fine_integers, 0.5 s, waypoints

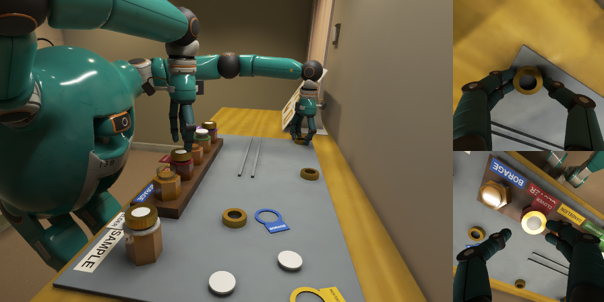R 407 -91 130, 0 -1 -100, -63 78 0, 54, tips 0 -36 145, 12 35 147, -12 35 146. L 663 351 27, -2 0 -100, 58 -82 -1, 43, tips 0 31 146, 12 -29 147, -12 -30 147. Base. Camera 664 -628 330, -26 90 -36, 96 29 2
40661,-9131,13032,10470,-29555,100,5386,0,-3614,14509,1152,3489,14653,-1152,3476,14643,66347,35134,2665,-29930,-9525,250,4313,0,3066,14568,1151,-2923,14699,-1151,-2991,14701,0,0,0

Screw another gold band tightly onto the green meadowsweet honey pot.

47512,-11737,13758,16065,-26960,-54,5445,0,-3649,14511,1152,3529,14658,-1152,3510,14647,65993,34780,4464,-29730,-10125,256,2445,0,-134,13243,1151,-473,13881,-1152,-374,13841,-29,-36,0
